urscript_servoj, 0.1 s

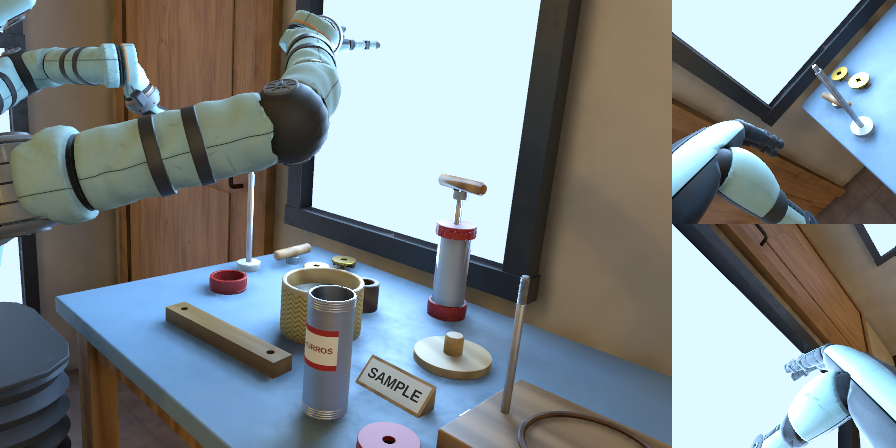R joints 106 61 -60 85 44 -25 -17, 714 -126 467, 99 -10 8, 9 98 20, 81, tips 13 -10 103, 18 89 104, 3 90 105. L joints 112 72 -71 123 111 -102 110, 487 142 215, -1 0 -100, -100 0 1, 81, tips 13 10 103, 18 -89 104, 3 -90 105. Torso joints 182. Base. Camera -68 -894 387, 68 69 -24, 72 -69 7
servoj([1.8452, 1.0707, -1.0463, 1.4849, 0.7707, -0.4428, -0.2997]) # right
rq_move(0) # right
set_thumb([0.013, -0.010, 0.103]) # right
set_index([0.018, 0.089, 0.104]) # right
set_middle([0.003, 0.090, 0.105]) # right
servoj([1.9509, 1.2537, -1.2379, 2.1550, 1.9353, -1.7890, 1.9260]) # left
rq_move(0) # left
set_thumb([0.013, 0.010, 0.103]) # left
set_index([0.018, -0.089, 0.104]) # left
set_middle([0.003, -0.090, 0.105]) # left
set_torso([0.182])
set_base([0.000, 0.000, 0.0000])

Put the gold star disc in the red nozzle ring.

servoj([1.9430, 0.9964, -1.0364, 1.3898, 1.1149, -0.8085, 0.0771]) # right
servoj([1.9533, 1.2536, -1.2372, 2.1547, 1.9377, -1.7900, 1.9266]) # left
set_base([0.000, 0.000, 0.0001])
